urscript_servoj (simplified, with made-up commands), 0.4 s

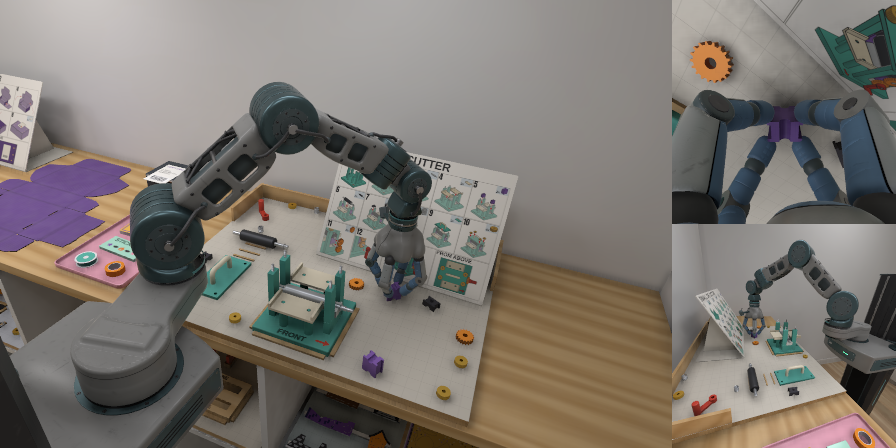R joints -15 59 42 85 0 53 50, 542 -276 54, 0 0 -100, -8 -100 0, 32, tips 0 -26 157, 27 0 157, 0 25 157, -25 0 157. Torso joints 579. Base. Camera -269 -471 711, 78 33 -52, 42 -91 5
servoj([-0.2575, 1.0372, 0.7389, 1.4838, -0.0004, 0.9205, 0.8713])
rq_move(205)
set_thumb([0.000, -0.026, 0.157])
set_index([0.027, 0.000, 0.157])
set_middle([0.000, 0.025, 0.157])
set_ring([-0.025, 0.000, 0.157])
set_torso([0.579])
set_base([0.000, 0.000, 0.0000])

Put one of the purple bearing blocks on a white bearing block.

servoj([-0.2500, 1.0282, 0.6848, 1.4755, -0.0005, 0.9827, 0.8730])
rq_move(228)
set_thumb([0.000, -0.021, 0.154])
set_index([0.018, 0.000, 0.154])
set_middle([0.000, 0.015, 0.153])
set_ring([-0.015, 0.000, 0.153])
set_base([0.000, 0.000, 0.0002])
